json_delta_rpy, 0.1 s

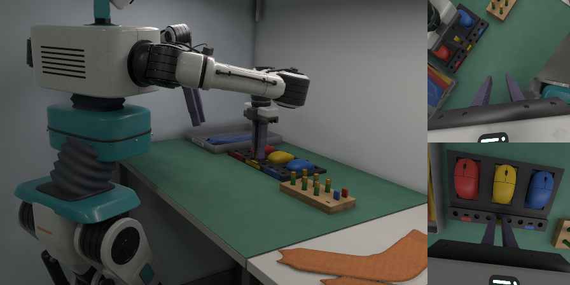R 477 -274 44, 0 0 -100, -43 -90 0, 16. L 286 -164 177, 8 -25 -97, -94 -34 1, 39. Base. Camera -759 -920 474, 80 53 -27, 56 -83 2

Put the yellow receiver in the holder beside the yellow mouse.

{"right": {"position": {"x": 0.1, "y": 0.0, "z": -1.4}, "grip": 0.11}}
